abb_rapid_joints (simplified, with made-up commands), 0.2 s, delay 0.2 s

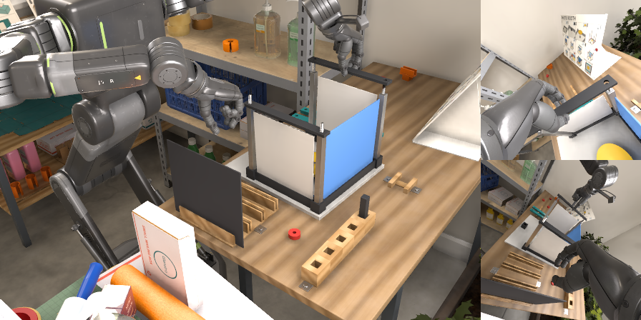R joints 104 42 -99 97 122 -51 -35, 470 -75 1087, 3 9 -100, 16 98 9, 23, tips 15 28 125, 24 66 126, 7 66 126, -10 40 66, -22 39 59. L joints 109 42 -110 85 73 -106 124, 527 356 1073, 1 2 -100, -7 -100 -2, 18, tips 15 -31 124, 24 -64 125, 6 -64 125, -10 -42 56, -22 -42 51. Torso joints 340. Base. Camera 1130 -757 1629, -56 62 -56, 76 65 -5
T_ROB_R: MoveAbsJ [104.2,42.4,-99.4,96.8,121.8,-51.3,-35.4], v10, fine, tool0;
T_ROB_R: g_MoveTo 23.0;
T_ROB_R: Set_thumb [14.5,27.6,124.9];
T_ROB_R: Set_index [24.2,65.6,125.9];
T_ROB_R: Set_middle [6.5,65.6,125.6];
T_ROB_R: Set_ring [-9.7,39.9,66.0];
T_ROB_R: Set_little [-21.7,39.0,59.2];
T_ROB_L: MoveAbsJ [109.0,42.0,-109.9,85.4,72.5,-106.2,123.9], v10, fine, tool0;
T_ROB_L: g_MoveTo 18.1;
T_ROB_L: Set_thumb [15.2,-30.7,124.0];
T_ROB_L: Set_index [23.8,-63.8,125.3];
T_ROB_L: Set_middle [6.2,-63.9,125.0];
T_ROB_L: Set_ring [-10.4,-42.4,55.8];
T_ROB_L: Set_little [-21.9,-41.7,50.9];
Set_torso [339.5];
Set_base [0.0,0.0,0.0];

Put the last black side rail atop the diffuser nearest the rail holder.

T_ROB_R: Set_thumb [14.6,27.4,124.9];
T_ROB_R: Set_index [24.2,65.1,125.8];
T_ROB_R: Set_middle [6.5,65.2,125.5];
T_ROB_R: Set_ring [-9.7,40.6,65.1];
T_ROB_R: Set_little [-21.4,39.4,58.9];
T_ROB_L: MoveAbsJ [107.9,42.2,-110.0,85.8,71.9,-105.4,124.6], v40, fine, tool0;
T_ROB_L: g_MoveTo 3.2;
T_ROB_L: Set_thumb [18.2,-56.8,114.0];
T_ROB_L: Set_index [21.1,-48.8,120.4];
T_ROB_L: Set_middle [5.5,-49.9,119.1];
T_ROB_L: Set_ring [-10.6,-42.5,55.6];
T_ROB_L: Set_little [-21.5,-41.7,50.8];
Set_base [0.0,-0.1,0.0];
